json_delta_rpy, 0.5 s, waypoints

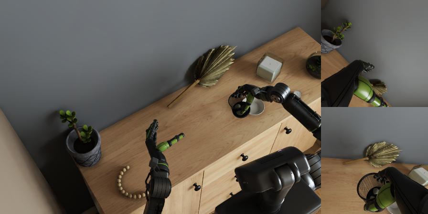R 505 -329 932, 14 48 -87, 96 -29 -1, 76, tips 15 1 125, 21 94 128, 4 90 125, -12 91 122, -28 93 108. L 440 81 1163, 37 -93 3, -91 -36 18, 96, tips 15 12 123, 21 -106 124, 4 -106 125, -13 -107 122, -28 -104 102. Camera -197 469 2373, 50 -28 -82, -53 -85 -3

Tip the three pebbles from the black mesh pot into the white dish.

{"right": {"position": {"x": 0.0, "y": -54.9, "z": 11.2}, "rotation": {"roll": -18.3, "pitch": 8.2, "yaw": 5.4}, "grip": 0.63, "thumb": {"thumb_x": 2.0, "thumb_y": 36.0, "thumb_z": -2.2}, "index": {"index_x": 0.0, "index_y": -12.2, "index_z": 1.6}, "middle": {"middle_x": 0.3, "middle_y": -16.0, "middle_z": -2.0}, "ring": {"ring_x": 0.0, "ring_y": -0.2, "ring_z": 0.0}, "little": {"little_x": 0.0, "little_y": 0.6, "little_z": 0.0}}, "left": {"position": {"x": -0.5, "y": 0.0, "z": 0.2}, "rotation": {"roll": -0.1, "pitch": -0.1, "yaw": 0.0}}}
